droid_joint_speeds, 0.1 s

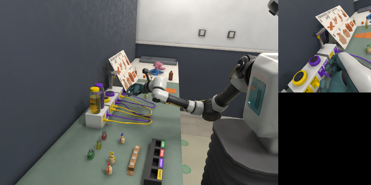R joints 12 31 103 -9 -59 112, 572 -455 130, 82 14 -56, 17 -98 0, 12, tips 18 28 106, 18 66 108, 6 43 74, -10 41 66, -22 39 60. Torso joints 299. Base. Camera 436 627 573, 5 -93 -37, -100 -8 5

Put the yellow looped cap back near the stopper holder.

[-0.09, 0.15, 0.03, 0.10, 0.05, 0.13, 0.87, 0.000, 0.000, 0.000, 0.000, 0.000, 0.000, 0.000, 0.000, 0.000, 0.000, 0.000, 0.000, 0.000, 0.000, 0.000, 0.000, -0.176, 0.204, 0.21]
